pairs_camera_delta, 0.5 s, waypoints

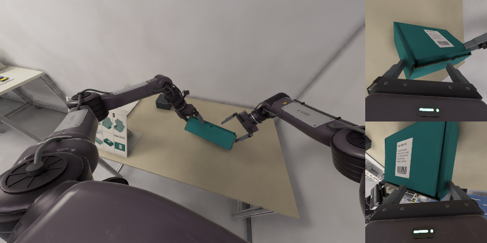R 257 54 659, -68 52 51, 58 81 -6, 110. L 69 -3 705, 58 60 55, 65 5 -75, 110. Base. Head 26 49. Camera 716, 0 -66 -75

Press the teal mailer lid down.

R: position x=-31 y=+38 z=-10 rotation rx=+9.6 ry=+3.9 rz=-3.5 | L: position x=-13 y=+42 z=-13 rotation rx=+10.9 ry=+6.9 rz=-4.6 | base forward=+0 left=+0 turn_left=+0.0
